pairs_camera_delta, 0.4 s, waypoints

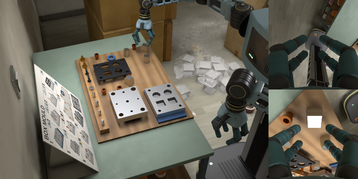R 50 -261 1676, -3 85 53, 95 20 -26, 46, tips 19 -31 131, 19 31 131, -19 31 131, -19 -31 131. L 302 147 987, 4 73 68, -64 -50 58, 22, tips 19 19 131, 19 -19 131, -19 -19 131, -19 18 131. Base. Camera 1037, -4 -73 -68

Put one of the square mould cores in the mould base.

R: position x=+4 y=+30 z=+26 rotation rx=-0.5 ry=+0.4 rz=+0.3 grip=+1 thumb thumb_x=+0 thumb_y=+0 thumb_z=+0 index index_x=+0 index_y=+0 index_z=+0 middle middle_x=+0 middle_y=+0 middle_z=+0 ring ring_x=+0 ring_y=+0 ring_z=+0 | L: position x=+0 y=+0 z=+0 rotation rx=+0.1 ry=+0.0 rz=+0.0 grip=+1 thumb thumb_x=+0 thumb_y=+0 thumb_z=+0 index index_x=+0 index_y=+0 index_z=+0 middle middle_x=+0 middle_y=+0 middle_z=+0 ring ring_x=+0 ring_y=+0 ring_z=+0 | base forward=+0 left=+0 turn_left=+0.0
